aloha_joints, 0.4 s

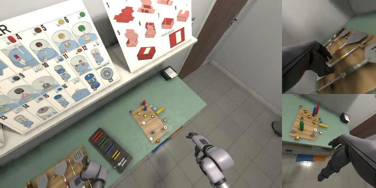R joints -50 28 132 10 -55 20, 195 -337 214, -21 0 -98, 98 3 -21, 96, tips 15 -12 123, 26 105 124, 5 106 125, -16 106 122, -40 102 103. L joints -31 3 83 -41 -88 135, 70 433 77, -18 24 -95, 46 -83 -30, 27, tips 15 -26 124, 22 -68 126, 5 -68 125, -11 -40 66, -27 -37 59. Torso joints 760. Base. Camera 222 -7 992, 44 -5 -90, -11 -99 0
[-0.540, 0.057, 1.448, -0.709, -1.541, 2.351, 0.28, 0.015, -0.026, 0.124, 0.022, -0.068, 0.126, 0.005, -0.068, 0.125, -0.011, -0.040, 0.066, -0.027, -0.037, 0.059, -0.872, 0.487, 2.304, 0.172, -0.960, 0.349, 1.00, 0.015, -0.012, 0.123, 0.026, 0.105, 0.124, 0.005, 0.106, 0.125, -0.016, 0.106, 0.122, -0.040, 0.102, 0.103, 0.760, 0.000, 0.000, 0.000]

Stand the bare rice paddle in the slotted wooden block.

[-0.523, 0.050, 1.395, -0.754, -1.546, 2.416, 0.28, 0.015, -0.025, 0.124, 0.022, -0.067, 0.126, 0.005, -0.067, 0.125, -0.011, -0.040, 0.066, -0.027, -0.038, 0.059, -0.873, 0.488, 2.304, 0.174, -0.960, 0.349, 1.00, 0.015, -0.012, 0.123, 0.026, 0.105, 0.124, 0.005, 0.106, 0.125, -0.016, 0.106, 0.122, -0.040, 0.102, 0.103, 0.760, 0.000, 0.000, 0.000]
